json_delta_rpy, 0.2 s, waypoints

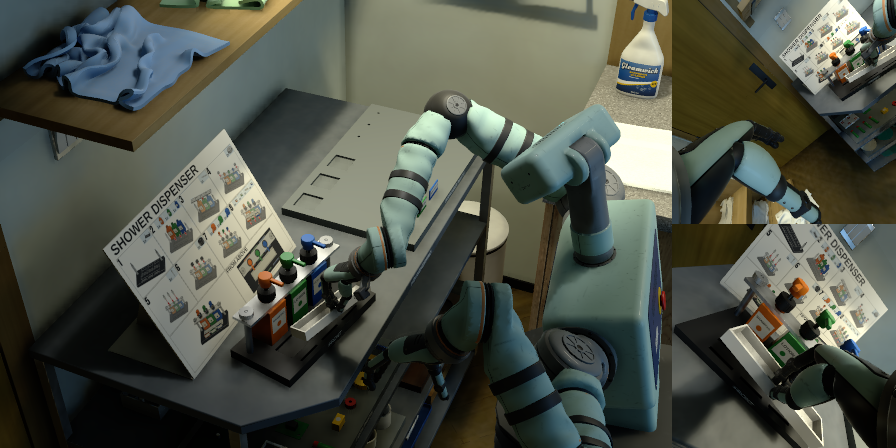R 522 13 83, 0 0 -100, 95 -31 0, 0, tips 14 35 104, 21 45 105, 6 44 106. L 302 384 315, 0 0 -100, -100 0 0, 81, tips 13 10 103, 18 -89 104, 3 -90 105. Base. Camera 102 1301 1329, 24 -75 -61, -96 -29 -2

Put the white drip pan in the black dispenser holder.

{"right": {"position": {"x": 5.2, "y": 14.2, "z": -5.1}, "rotation": {"roll": 0.4, "pitch": -0.4, "yaw": 0.2}, "thumb": {"thumb_x": 4.1, "thumb_y": 32.4, "thumb_z": -19.4}, "index": {"index_x": -5.1, "index_y": -15.6, "index_z": -7.9}, "middle": {"middle_x": -2.8, "middle_y": -17.2, "middle_z": -11.2}}, "left": {"position": {"x": -0.1, "y": -0.4, "z": 0.2}}}
